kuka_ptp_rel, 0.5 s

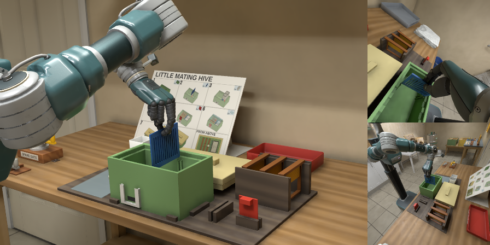R joints 111 5 -119 77 99 -106 154, 564 -35 215, 3 -5 -100, -2 -100 5, 0, tips 15 39 124, 24 53 126, 6 54 126, -10 43 56, -22 42 51. Torso joints 688. Base. Camera -386 -819 553, 77 58 -25, 59 -80 -4

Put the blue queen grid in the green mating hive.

PTP_REL {A1 -1.94, A2 -1.37, A3 -0.46, A4 -3.93, A5 0.13, A6 -0.92, A7 -3.34}
GRIP(0.4)
